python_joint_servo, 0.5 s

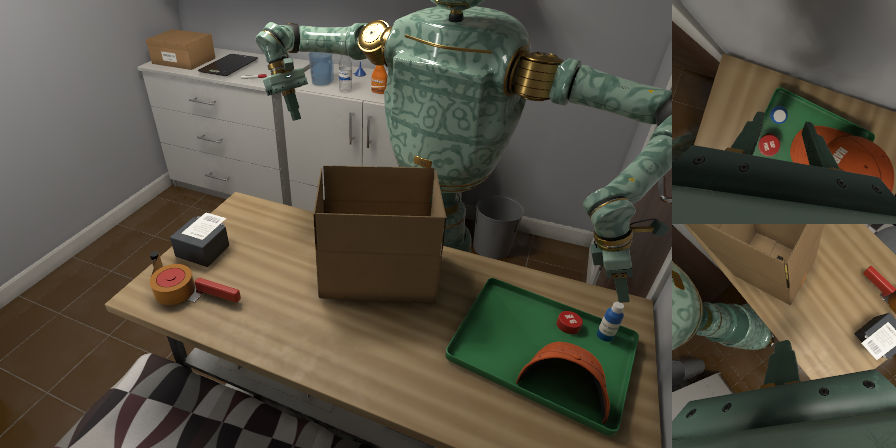R joints 49 82 -32 125 139 -100 -4, 355 -302 351, 10 42 -90, 97 -23 0, 0. L joints 104 95 -124 107 92 -97 159, 283 592 165, -13 37 -92, 94 33 0, 54. Torso joints 409. Base. Camera 1260 617 919, -61 -52 -60, -64 77 -2
right.servo_j([0.859, 1.439, -0.555, 2.189, 2.428, -1.742, -0.074])
right.gripper.move(0.000)
left.servo_j([1.807, 1.653, -2.161, 1.874, 1.605, -1.691, 2.772])
left.gripper.move(0.054)
torso.move(0.409)
base.move(0.000, 0.000, 0.000)

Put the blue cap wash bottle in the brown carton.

right.servo_j([0.863, 1.442, -0.553, 2.190, 2.434, -1.745, -0.073])
left.servo_j([1.604, 1.507, -2.265, 1.689, 1.444, -1.291, 2.710])
torso.move(0.407)
